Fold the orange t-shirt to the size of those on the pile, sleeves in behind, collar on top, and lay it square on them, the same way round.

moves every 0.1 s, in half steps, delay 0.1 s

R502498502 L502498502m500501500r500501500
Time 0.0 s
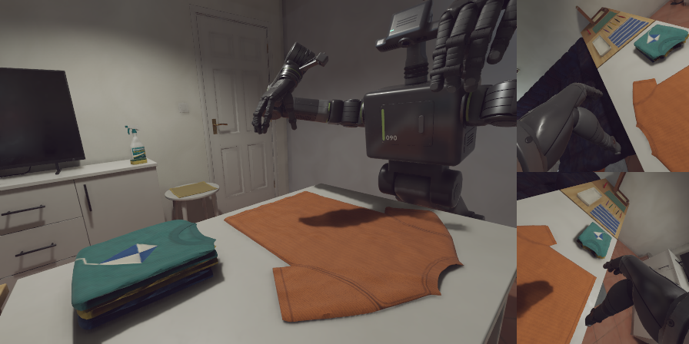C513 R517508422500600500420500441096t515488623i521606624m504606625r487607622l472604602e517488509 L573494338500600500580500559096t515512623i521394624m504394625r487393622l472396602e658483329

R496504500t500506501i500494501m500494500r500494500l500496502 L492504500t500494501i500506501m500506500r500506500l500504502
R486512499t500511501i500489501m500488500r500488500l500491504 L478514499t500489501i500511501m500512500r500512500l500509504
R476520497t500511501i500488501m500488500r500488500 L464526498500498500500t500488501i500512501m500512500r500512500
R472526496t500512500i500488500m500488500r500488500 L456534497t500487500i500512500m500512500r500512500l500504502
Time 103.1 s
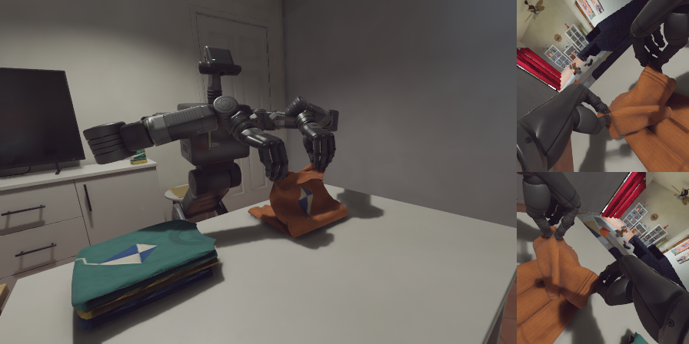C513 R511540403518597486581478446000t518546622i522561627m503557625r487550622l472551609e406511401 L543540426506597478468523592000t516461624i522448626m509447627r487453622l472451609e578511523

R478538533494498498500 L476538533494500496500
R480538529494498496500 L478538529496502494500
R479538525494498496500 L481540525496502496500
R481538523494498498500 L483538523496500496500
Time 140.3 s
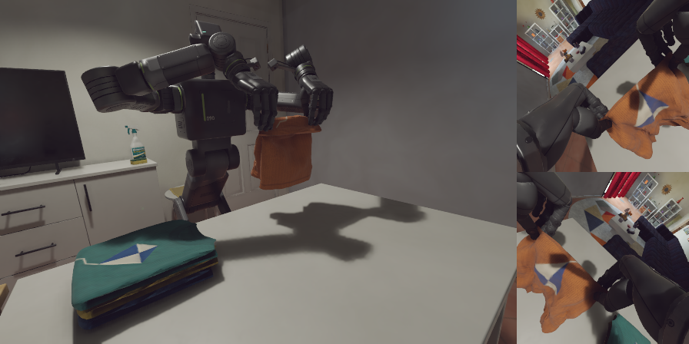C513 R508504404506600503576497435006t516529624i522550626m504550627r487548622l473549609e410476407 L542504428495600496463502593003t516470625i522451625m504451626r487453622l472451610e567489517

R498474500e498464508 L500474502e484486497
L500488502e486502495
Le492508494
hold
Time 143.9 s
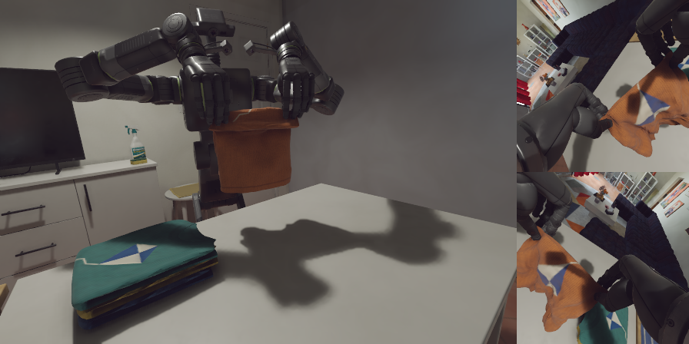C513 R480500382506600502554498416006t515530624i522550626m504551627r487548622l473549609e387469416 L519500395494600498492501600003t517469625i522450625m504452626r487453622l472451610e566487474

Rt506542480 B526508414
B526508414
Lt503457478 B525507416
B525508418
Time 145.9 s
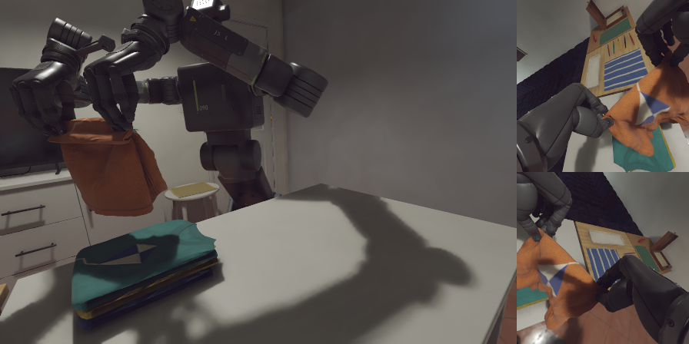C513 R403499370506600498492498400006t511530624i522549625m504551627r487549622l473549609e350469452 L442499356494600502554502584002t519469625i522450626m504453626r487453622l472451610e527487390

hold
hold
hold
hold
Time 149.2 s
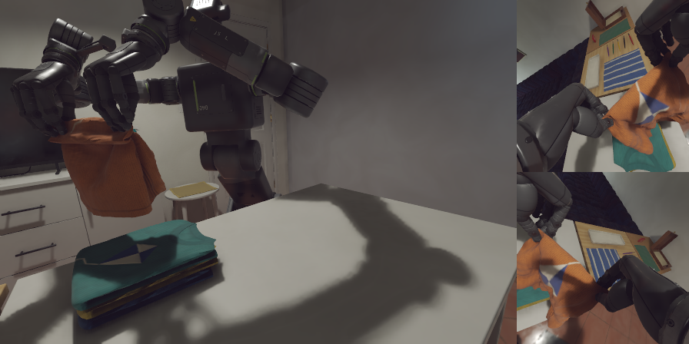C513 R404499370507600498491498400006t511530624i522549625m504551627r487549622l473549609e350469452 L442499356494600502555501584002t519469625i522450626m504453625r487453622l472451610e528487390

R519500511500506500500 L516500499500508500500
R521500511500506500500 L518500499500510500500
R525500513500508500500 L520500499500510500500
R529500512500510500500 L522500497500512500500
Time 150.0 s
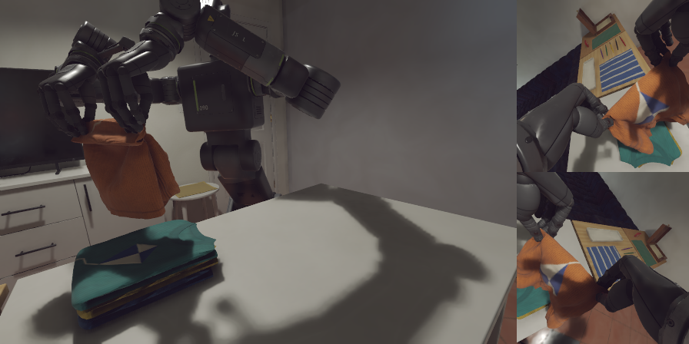C513 R413500373507600496480498402006t511530624i522549625m504551627r487549622l473549609e353469448 L449500355494600503565501576002t520468625i522450626m504453625r487453622l472451610e535489392

R541502518500514498500 L530502496500516500500
R541502518500514500500 L530502496500516500500
R543502518500512500500 L530502496500518500500
R543502518500512500500 L530502496500518500500
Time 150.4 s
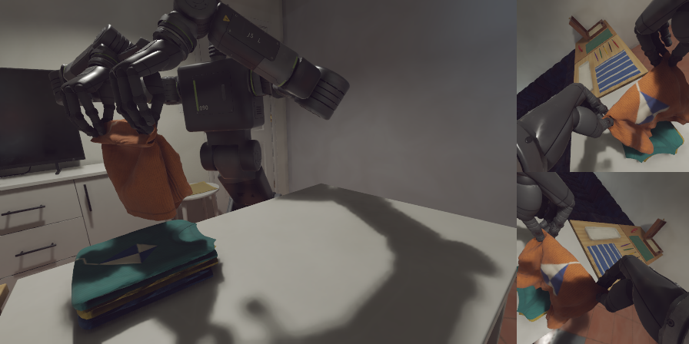C513 R422501377507600495471497404005t510530624i522549625m504552627r487549622l473549609e359468443 L455501354495600504574502567002t520468625i522450626m504453625r487453622l472451610e542490393

R543502518498514498500 L530502496500518500500
R543502518498514500500 L528502498498516500500
R543502518500512500500 L528502498498516500500
R541502516500512500500 L526502498500516500500
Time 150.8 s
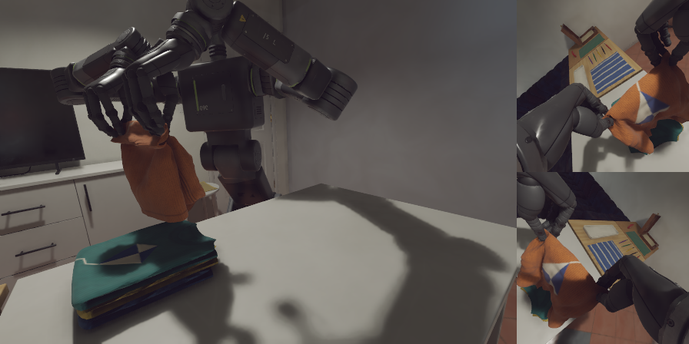C513 R430502379507600493463496407005t510530624i522549625m504552627r487549622l473549609e366468437 L461502353495600504582502558002t520468625i522450626m504453625r487453622l472451610e546490395

R539502516500512498500 L524500499500516500500
R537502516500512498500 L522500499500516500500
R535500514500510500500e533488480 L520500499500514500500
R531500512498510500500e527472484 L520502499500512500500
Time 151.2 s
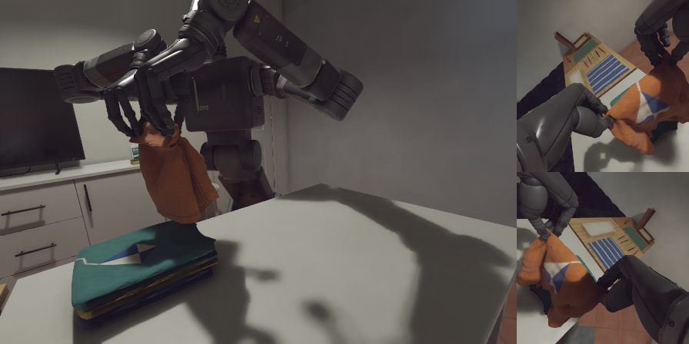C513 R438503382507599493455497411005t509530624i522549625m504552627r487549622l473549609e373467433 L466503352495600504587502548002t520468625i522450626m504453625r487453622l472451610e549491396

R529500510498508500500e525468486 L516500501500510500500
R525502513500508498500e523476489 L514500501500510498500
R521500511e521480491 L510498501500508498500
R514498507500504500500e518480493 L508498500500508500500
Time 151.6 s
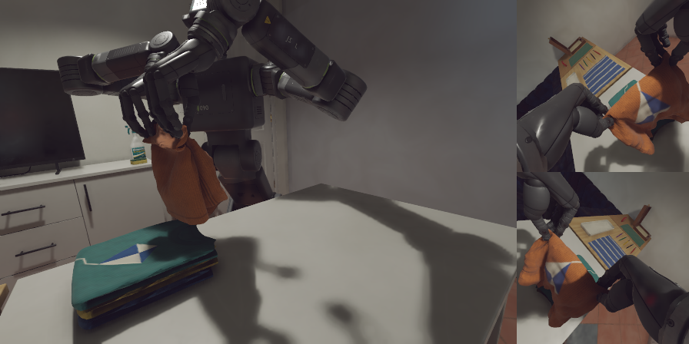C513 R443504383506599492451496413005t509530624i522549625m504552627r487549622l473549609e376463431 L469504352496600505590502543001t521468625i522450626m504453625r487453622l472451610e551491397

R510500507500504500500e514478495 L506500502500506500500
R508498506e510480497 L506500502
hold
hold
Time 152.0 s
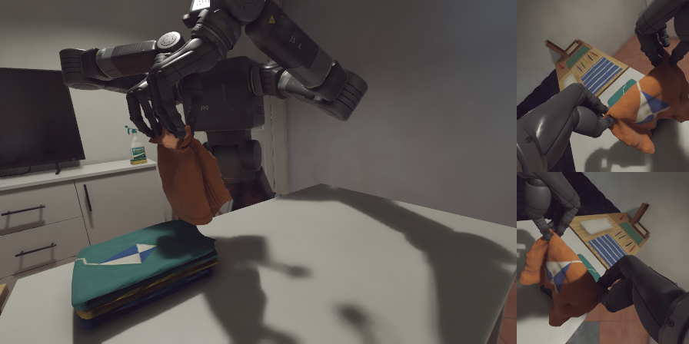C513 R446504384506599491448496414005t509530624i522549625m504552627r487549622l473549609e379458430 L471504352496600505592502539001t521468625i522450626m504453625r487453622l472451610e552490397

hold
hold
R498498504 L498496502
hold
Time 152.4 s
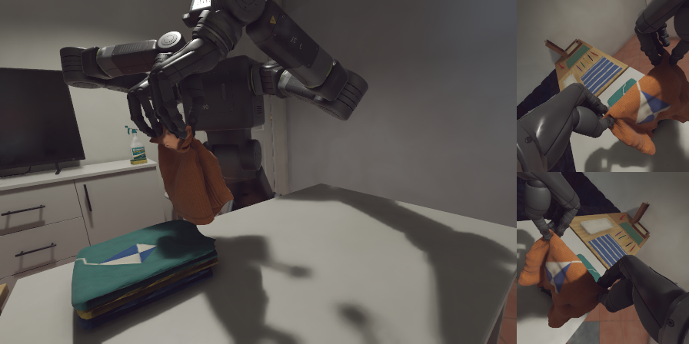C513 R446504384506599491448496414005t509530624i522549625m504552627r487549622l473549609e379458430 L471504352496600505592502539001t521468625i522450626m504453625r487453622l472451610e552490397

hold
hold
hold
hold
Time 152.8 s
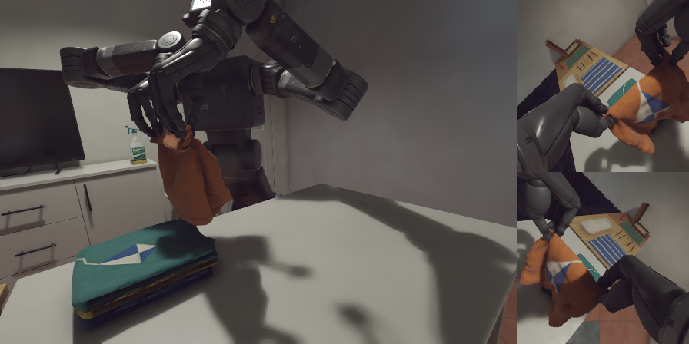C513 R446504384506599491448496414005t509530624i522549625m504552627r487549622l473549609e379458430 L471504352496600505592502539001t521468625i522450626m504453625r487453622l472451610e552490397

hold
hold
hold
hold
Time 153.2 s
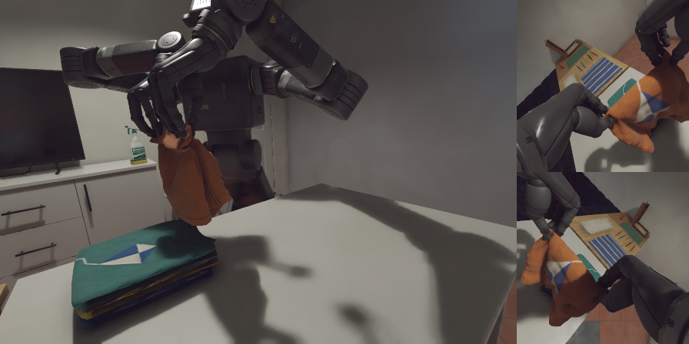C513 R446504384506599491448496414005t509530624i522549625m504552627r487549622l473549609e379458430 L471504352496600505592502539001t521468625i522450626m504453625r487453622l472451610e552490397

hold
hold
hold
hold
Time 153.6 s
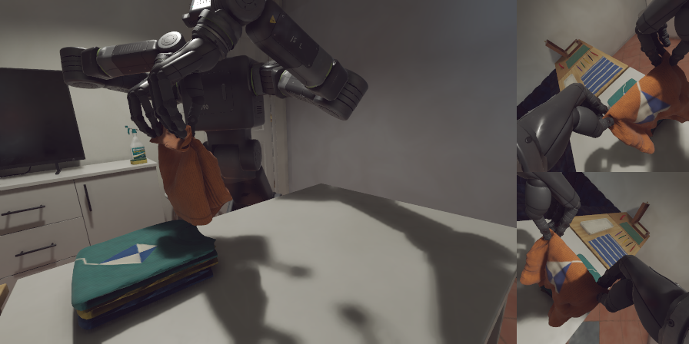C513 R446504384506599491448496414005t509530624i522549625m504552627r487549622l473549609e379458430 L471504352496600505592502539001t521468625i522450626m504453625r487453622l472451610e552490397

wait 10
L498498502
R496504502 L496504500
R496512500500502500500 L496510498500502498500
R494520498 L494516498
R492522498500502500500 L492520496
R488524497500502500500 L490524495
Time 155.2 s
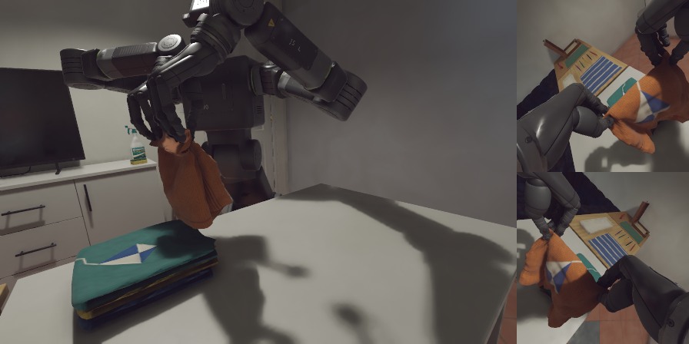C513 R446507384506599492448496415005t509530624i522549625m504552627r487549622l473549609e379460430 L470506351497600505592501539001t521468625i522450626m504453625r487453622l472451610e551491397

R486526495 L488528495
R483530491502504500500 L484528493
R481530491 L481530489
R479530487 L479530485
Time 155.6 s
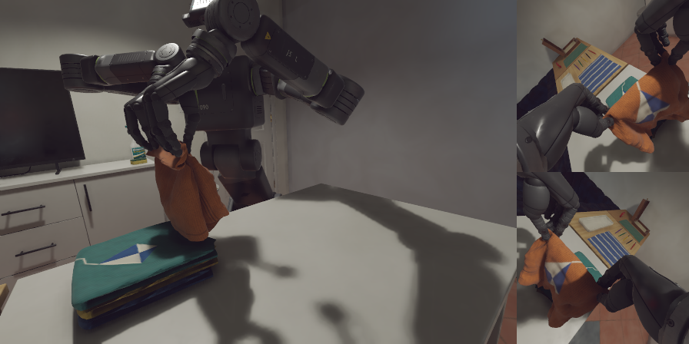C513 R443513382506600492446497416005t509530624i522549625m504552628r487549622l473549609e378463430 L468512349497600505592501539001t521468625i522450626m504453625r487453622l472451610e548494397

R477530487500502500500 L477532485
R475532485 L475530485
R475532487500504500500 L477530485
R475532487 L477530487
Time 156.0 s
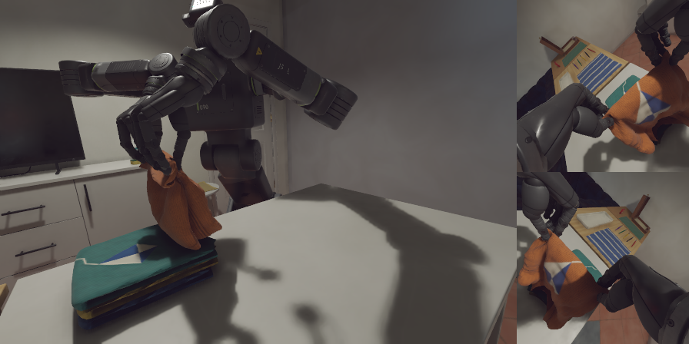C513 R439519379506600492445497417005t509530624i522549625m504552628r487549622l473549609e376467431 L463519346497600505592501539001t521468625i522450626m504453625r487453622l472451610e544496397

R477530487 L479530487
R479528489502502500500 L481528489
R481526489 L483526489
R483524491500502500500 L483522491
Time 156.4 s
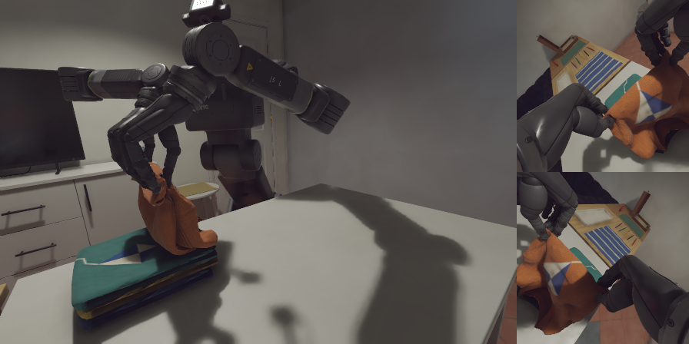C513 R436524376506600493444497417005t509530624i522549625m504552628r487549622l473549609e374469432 L460524343497600505592501539001t521468625i522450626m504453625r487453622l472451610e541498396

R486522493500502500500 L486520493
R488518495 L488516495
R490514497 L492514496
L494506498
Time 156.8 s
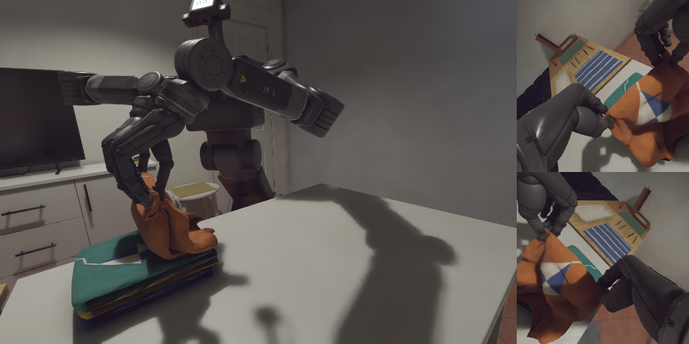C513 R433530374505600493443498418005t508530624i522549625m504552628r487549623l473549609e374472433 L457529341497600505592501539001t521468625i522449626m504453625r487453622l472451610e537500396

R496502502
hold
hold
hold
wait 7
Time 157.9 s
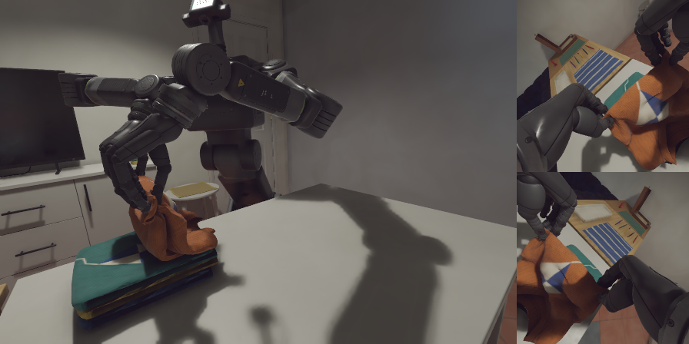C513 R432531374505600493443498418005t508530624i522549625m504552628r487549623l473549609e373472433 L456530341497600505592501539001t521468625i522449626m504453625r487453622l472451610e537500396

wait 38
R496502500500502500500 L498504500498500502500
R492508496 L494510496
R488514493 L490516493
R483518491 L483516491
R479520489500502500500 L479520489
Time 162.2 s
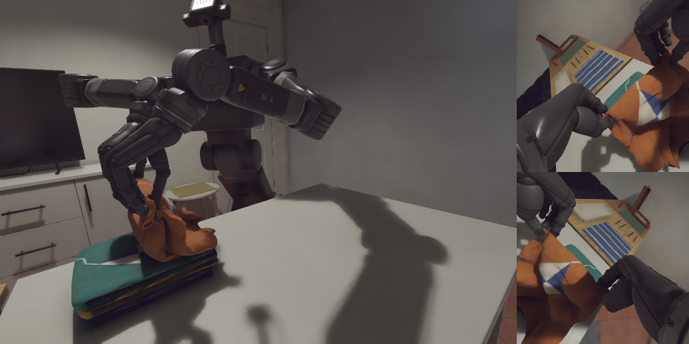C513 R431532373505600493442497419005t508530624i522549625m504552628r487549623l473549609e373473433 L456532340496600505592502539001t521468625i522449626m504453625r487453622l472451610e536501396

R479524489i496477488 L479524487
R477526487500502502500 L479526487
R477530487500504502500 L477528485
R475530485t511543480 L477530485
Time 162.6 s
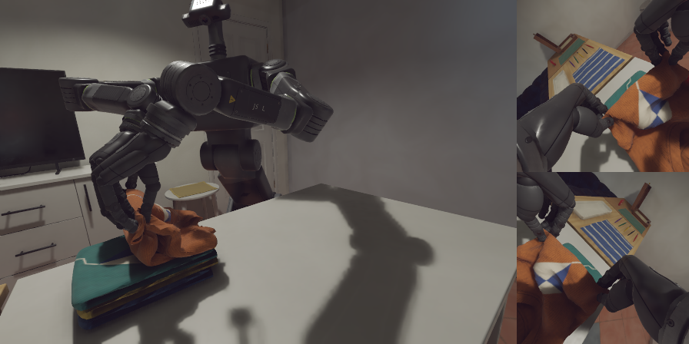C513 R427537370505600493441497419005t508530624i522548625m504552627r487549623l473549609e373475434 L452537337496600505592502539001t521468625i522449626m504453625r487453622l472451610e531502396

R477532485500504500500 L477532485
R475532485502504500500 L477532485
R477534487502504500500t512543480 L479532485
R479532489502504500500 L481530487
